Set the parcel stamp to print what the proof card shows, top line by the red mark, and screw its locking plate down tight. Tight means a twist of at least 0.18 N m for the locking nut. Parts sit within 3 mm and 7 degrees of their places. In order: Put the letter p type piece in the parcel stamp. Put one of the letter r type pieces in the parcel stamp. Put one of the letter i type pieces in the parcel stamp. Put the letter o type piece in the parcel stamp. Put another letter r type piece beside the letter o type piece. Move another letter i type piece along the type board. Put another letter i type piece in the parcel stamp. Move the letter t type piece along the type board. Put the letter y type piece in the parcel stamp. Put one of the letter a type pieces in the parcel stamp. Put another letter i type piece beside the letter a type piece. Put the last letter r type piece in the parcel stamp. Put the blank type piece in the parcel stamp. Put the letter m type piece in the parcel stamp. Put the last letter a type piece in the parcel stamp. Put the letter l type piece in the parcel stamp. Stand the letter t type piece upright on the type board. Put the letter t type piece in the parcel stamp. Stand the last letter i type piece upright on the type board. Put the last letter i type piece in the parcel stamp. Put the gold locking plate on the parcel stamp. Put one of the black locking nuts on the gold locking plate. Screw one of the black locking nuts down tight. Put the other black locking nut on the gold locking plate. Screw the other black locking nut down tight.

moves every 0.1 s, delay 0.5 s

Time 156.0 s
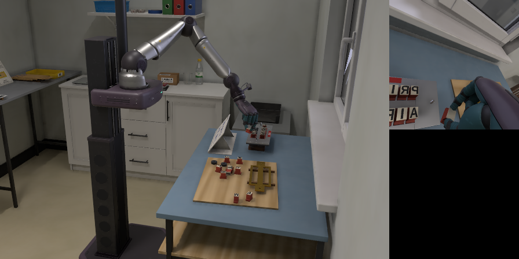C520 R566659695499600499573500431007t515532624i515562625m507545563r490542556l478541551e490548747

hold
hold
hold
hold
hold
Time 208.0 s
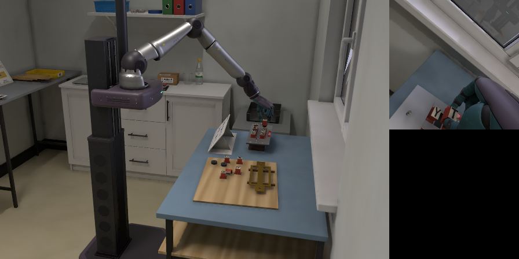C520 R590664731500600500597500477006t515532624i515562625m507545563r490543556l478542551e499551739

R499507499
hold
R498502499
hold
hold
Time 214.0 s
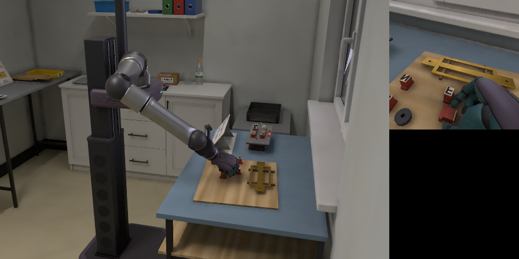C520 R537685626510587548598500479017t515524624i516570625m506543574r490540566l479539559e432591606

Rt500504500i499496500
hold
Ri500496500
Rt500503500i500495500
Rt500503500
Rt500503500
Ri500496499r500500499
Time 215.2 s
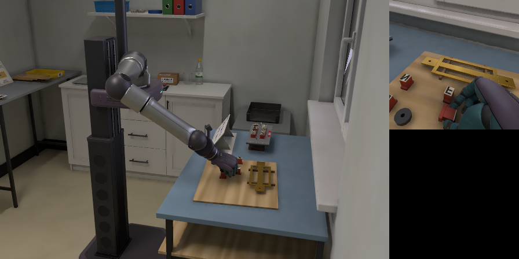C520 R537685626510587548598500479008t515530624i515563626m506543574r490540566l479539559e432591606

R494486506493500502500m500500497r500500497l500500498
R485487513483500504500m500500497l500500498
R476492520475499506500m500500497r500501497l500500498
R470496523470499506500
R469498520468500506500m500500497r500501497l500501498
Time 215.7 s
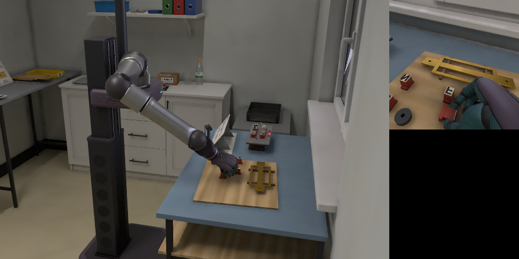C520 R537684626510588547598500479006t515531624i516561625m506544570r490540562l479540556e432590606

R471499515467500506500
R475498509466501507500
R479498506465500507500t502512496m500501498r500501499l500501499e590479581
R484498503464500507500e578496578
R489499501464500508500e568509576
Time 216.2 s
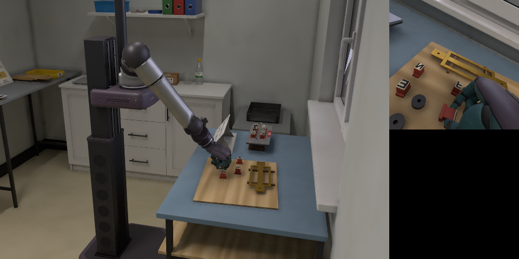C520 R528682632503599516598500480006t515531624i516561625m506544566r490541558l479540553e457554615

R494498499464500508500r500501499e561518576
R499498498464500509500e553524573
R502498497466500508500
R506500497469500508500
R508503497473500507500
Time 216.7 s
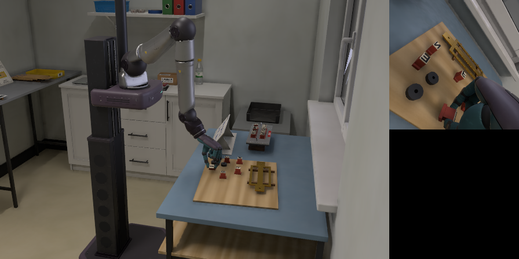C520 R520681633495596472598499480007t516531624i516561625m506545563r490542557l478541551e489543641

R509506497477501505500
R508509498483501504500
R504510499
R501510500496500501500
hold
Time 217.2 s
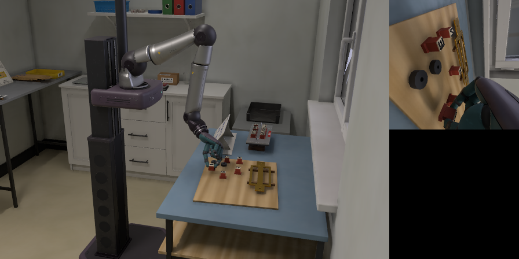C520 R521679630486568428598500480007t516531623i516561625m506545563r490543556l478542551e512555674

hold
hold
hold
hold
R499500499
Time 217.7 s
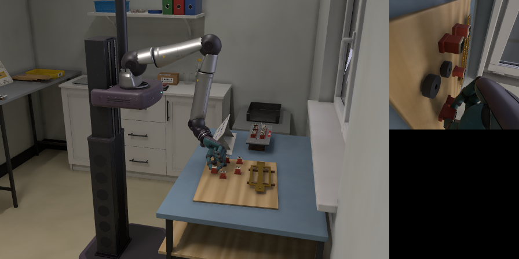C520 R523682629483556419598500479007t516531623i516561625m506545563r490543556l478542551e516563681

R499500498
hold
hold
R498500499
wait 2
R499500500
hold
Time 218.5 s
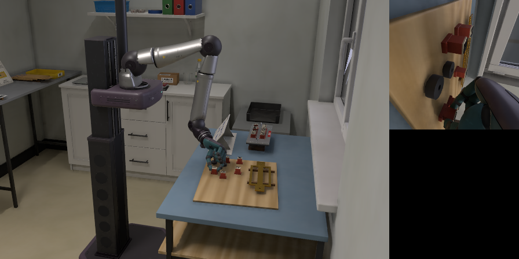C520 R523683629483556419598500479007t516531623i516561625m506545563r490543556l478542551e517564681

hold
R499501500
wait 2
Rt501511497i502489497
Rt501505499i501495499
Rt500499500i500501500
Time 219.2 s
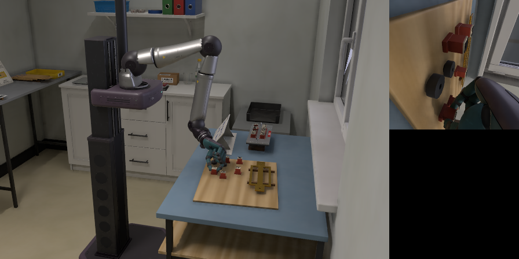C520 R523683628483556419598500479007t516531623i516561625m506545563r490543556l478542551e517564681

Rt500497500i500502500
R499500499t500496500i500504500
Rt500493500i500507500m500500502r500498502l500499502
Ri499507500m500499507r500498506l500499503
Rm500498508r500500505l501497504
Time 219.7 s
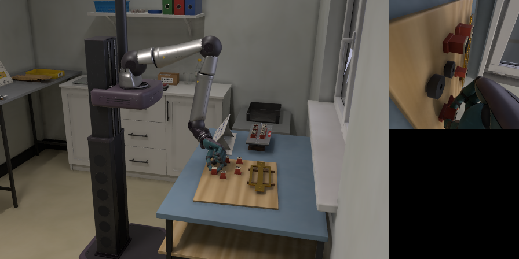C520 R523683629483556419598500479007t515531624i516562625m506545563r490543556l478542551e517565681

Rm500499508r500499503l501499505
Rt500499501m500500505r500500502
Rm500500502r500500502l500500503
R499497499504500499500m500500502r500500502
R499494498510500498500r500500502l500500502
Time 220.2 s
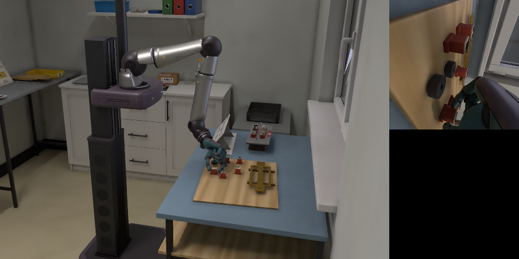C520 R523683628483556419598500479018t515524624i515570625m506544567r490541560l478540553e517565681

R499489496522500495500r500500502
R498485494534500493500r500500502e461445438
R497483493542500491500e444440421
R496483492545500490500e433447419
R495486492544500491500e428461423
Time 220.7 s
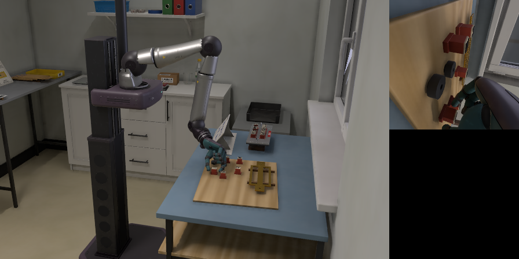C520 R523683629483558420598500480020t515522625i515571625m507543573r490541563l478539558e516562679

R495489492541500492500e422478423
R495493493534500494500e424493429
R496495493524500495500e435503442
R498496495515500496500e453506461
hold
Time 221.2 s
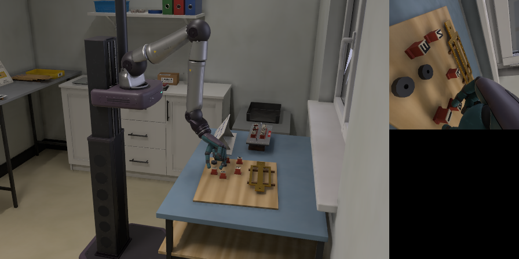C520 R523679628491588454598499479020t515522625i515571625m507543574r490541565l478539560e501544657

hold
hold
hold
hold
hold
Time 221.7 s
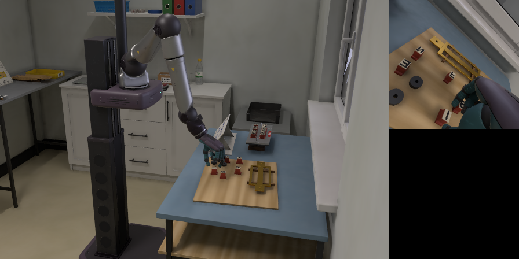C520 R522677627499600498598500479020t515522625i515571625m507543574r490541565l478539560e471540629

hold
hold
R499499501
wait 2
R500510501500499500500t500504499i500498500
R500518501t501514497i502488498m500501498r500500499l500500498
R500518501t501505499i501496500m500501500r500500501l501500500
Rt501514497i502487497m500500498r500500498l501500498
Rt499494501i499504501m500500501r500500501l500500501
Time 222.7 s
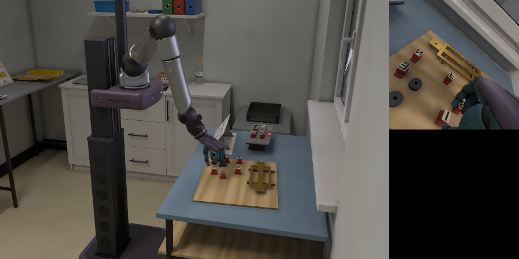C520 R522677627500600500598500479020t515522625i515571625m507543574r490541565l478539560e470540629

Ri499505501
Rt499492502
Rt500496501
Rt500505500i499496500
Rt501507500i500496500
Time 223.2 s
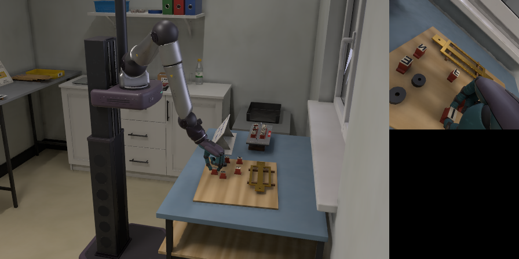C520 R523682627500600500598500480007t516532623i516564624m507543573r490541565l479539558e473545627

Rt500506500i500495500
Rt500501500i500499500
Rt500505499i501494499m500500499r500500499l501500499
Rt501511497i502489497m500500497r500500497l501500497
Rt501514496i502486496
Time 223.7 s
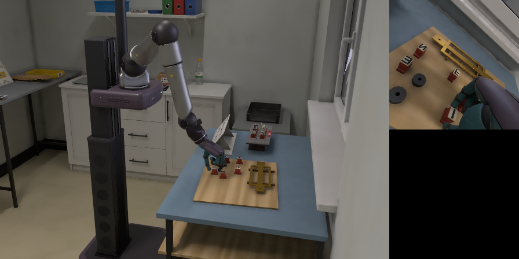C520 R522682627500600500598500480011t515529624i515566625m507544574r490541566l478539560e473545627

Rm500500497r500500497
R499495501t501513496i502487496m500500497r500500497l500500498
R499486501m500500497l500500498
R504471505m500500497r499500497l500500498
R511455512m500500497r499500497l500501498
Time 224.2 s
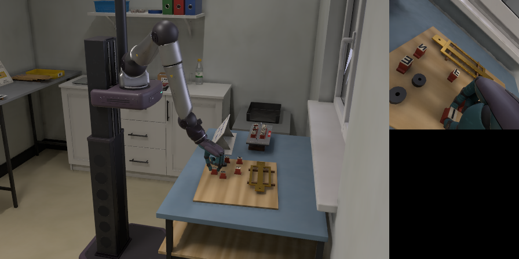C520 R523682627500600500598500480006t515532624i516563625m507544572r490541564l479539558e473545627

R522448525
R534453539m500500497r500501497l500501498
R543464550
R549476556
R550484560500501500500m500501498r500501499l500501498
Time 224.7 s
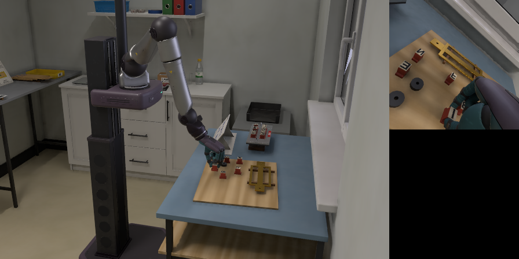C520 R524674628500600500598500480006t515532624i516562625m507544567r490540560l479540554e471538631

R550490562
R548493564
R547496565t502513496r500501499
R544498567500501500500
R540499569
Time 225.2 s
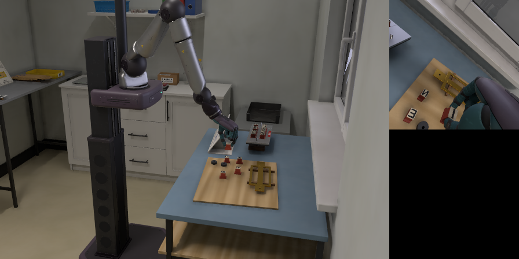C520 R540660646500600500598500480006t515532624i516562625m507544564r490541557l478541552e479526648

R537499572
R533499573
R529499575
R525499576
R521499578500501499500
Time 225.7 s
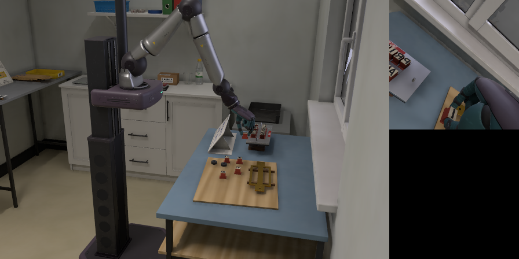C520 R560658673500600500598500479006t516533624i516562625m507545563r490543556l478542551e495526678

R517499578
R514501573
R511505564
R507510547
R503513527
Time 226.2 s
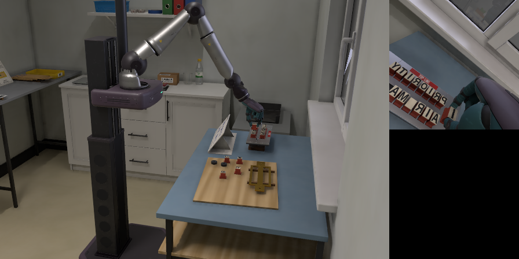C520 R575658708499600500598501478006t516533624i516562625m507545563r490543556l478542550e498534721

R500512511
hold
hold
hold
R499499499
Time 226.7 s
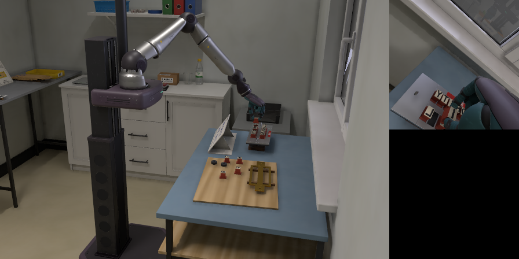C520 R579661733500600500597500477006t516533624i516562625m507545563r490543556l478542550e490547747

hold
hold
hold
R499499498
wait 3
R498505498499501499500
R497511498
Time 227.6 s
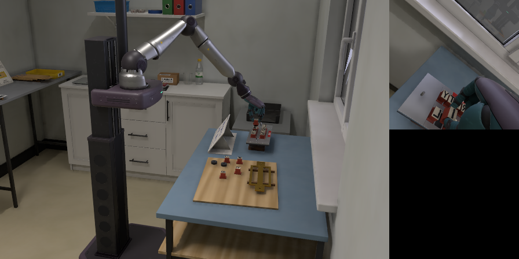C520 R580663734500600500597500477006t516533624i516562625m507545563r490543556l478542550e491548747

R497515499
R498514499
R499511499500500499500
R499509499
R499508499
R499507499
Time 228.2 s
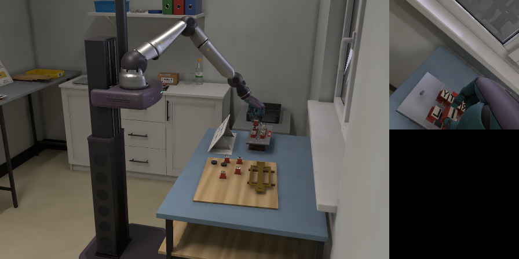C520 R579665733501600499597499476006t516533624i516562625m507545563r490543556l478542550e491551748

R499505499
hold
hold
hold
R499499499t501507498i501493498
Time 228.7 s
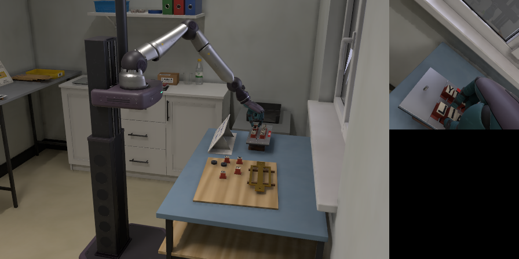C520 R579670733501600499597498477006t516532624i516562625m507545563r490543556l478542550e493554749

Rt500499500i500499500
R499498499t500498500i500502500
R498497499t500496500i500504500
R498492499t500492500i500508500m500499503r500499502l500499501
R498485497t499492500i499508500m500499507r500497503l501498505
R498476486500500501500i499505500m500498507r500498506l500499504
R497471471m499499507r500499504l501498504
R495477448500499501500m499500505r500500503l501499504
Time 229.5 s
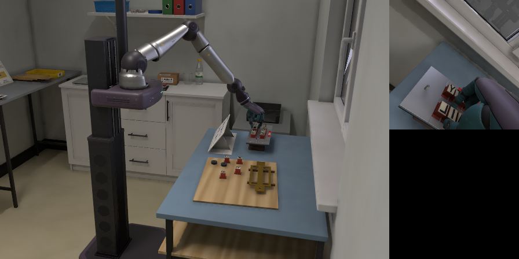C520 R580671733501600499597498476009t516530624i516564625m507545563r490543556l478542550e493554749

R493487431501499501500r500500502l501499504
R492495419501498501500r500500502
R492498416r500500502
R491498416500498500500m500500501r500500502l500500501
R491498417r500500502
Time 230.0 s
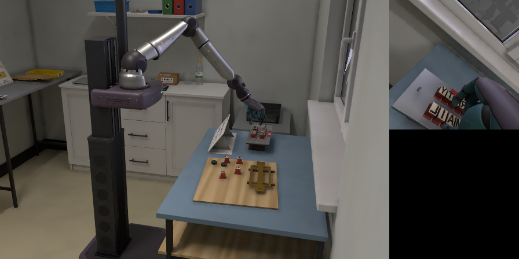C520 R579663727501600499597499476020t515522624i515572625m506543571r490540561l478539555e494545741

R491498417500498499500r500500502
R491499416
R492498415501498500500
R491499415
R491499414501499500500
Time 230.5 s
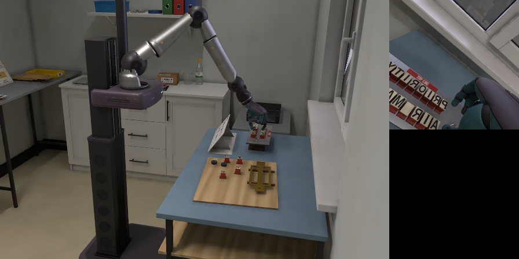C520 R576662697499600499598500478021t515522624i515572625m506543573r490540564l479539559e502535710

R491501415501499499500
R491504415
R491510419500499499500
R492519432500499500500
R494527449
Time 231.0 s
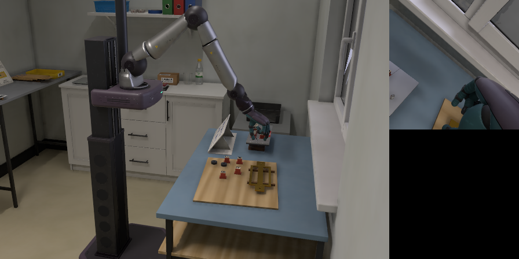C520 R573662658499600499598501481021t515522624i515572625m506543574r490540566l479539559e498535664

R496527469
R497522485
R498513495
hold
hold
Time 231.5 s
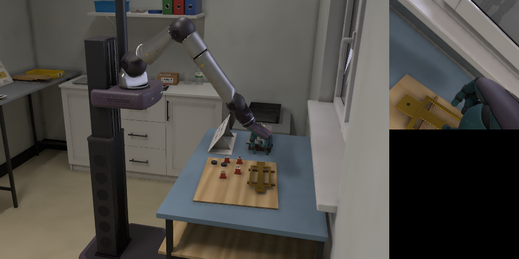C520 R570665627500600500599500483021t515522624i515572625m506543574r490540566l479539559e487544639

hold
hold
hold
R500499502
hold
